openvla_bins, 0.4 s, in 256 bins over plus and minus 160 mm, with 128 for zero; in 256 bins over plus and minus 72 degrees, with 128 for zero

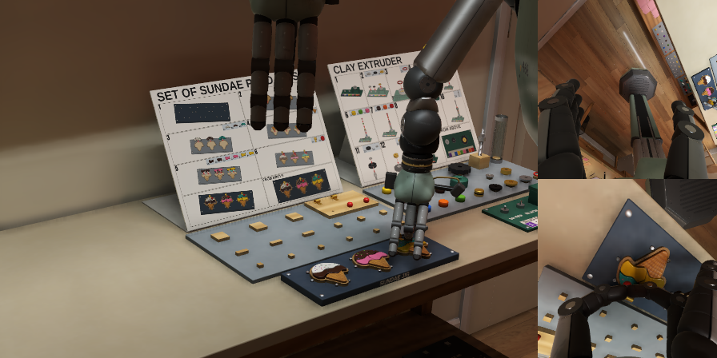R 279 118 1781, -5 95 32, -24 30 -92, 0, tips 0 -9 123, 23 99 132, 0 6 125, -23 100 132. L 15 -90 962, -3 93 36, 4 -36 93, 126, tips 0 76 145, 23 -74 147, 0 -74 147, -23 -74 147. Base. Camera 765, 4 -93 -36

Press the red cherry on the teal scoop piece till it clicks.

128 115 124 128 128 128 0 128 127 128 128 128 128 128 130 128 128 128 128 128 128 129 128 128 128 255 128 128 128 128 128 128 128 128 128 128 128 128 128 128 128
